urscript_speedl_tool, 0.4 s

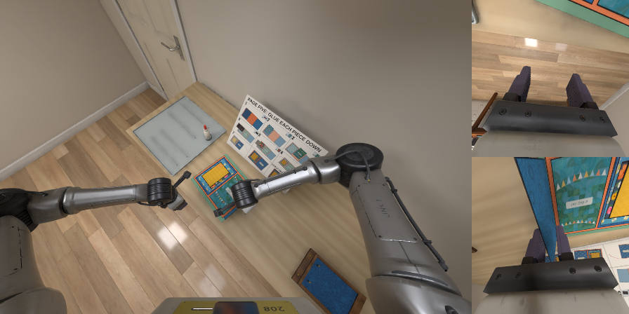R 25 673 97, -1 100 2, -63 -2 77, 22. L -250 693 110, 0 100 0, 71 0 -71, 64. Base. Head 0 66. Camera 802, 0 91 41, 100 0 0

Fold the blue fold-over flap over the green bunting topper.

speedl(in_tool([-0.001, 0.140, 0.046, 0.60, 0.01, 0.00]), a=5) # right
rq_move(158) # right
speedl(in_tool([0.000, 0.000, 0.000, 0.00, 0.00, 0.00]), a=5) # left
rq_move(81) # left
set_base([0.000, 0.000, 0.000])
set_head([0.00, 0.00])
